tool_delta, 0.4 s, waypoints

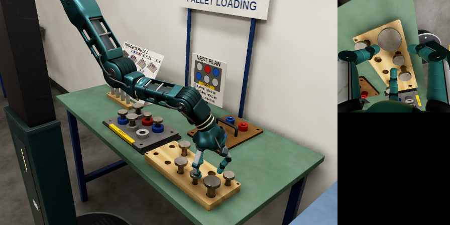R 129 572 752, 0 100 1, -98 0 19, 65, tips 0 -41 153, 35 20 153, -35 20 152. Base. Camera 1511, 1 45 90, 100 -1 0

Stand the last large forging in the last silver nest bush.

R519480505501500512501t500500500i500500500m500500500 B500500500
